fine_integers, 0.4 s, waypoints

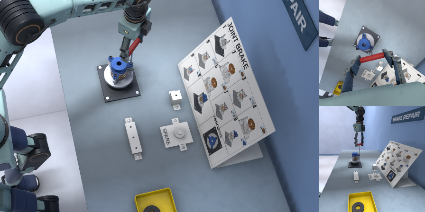R 529 174 1037, 0 1 -100, 70 71 1, 78. Base. Camera 278 -641 2384, 19 39 -90, 96 -25 9
52908,17384,103666,-11882,-29062,-101,7809,0,0,0

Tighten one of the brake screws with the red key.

52957,17392,103576,-22317,-22113,-126,6791,-27,-1,0
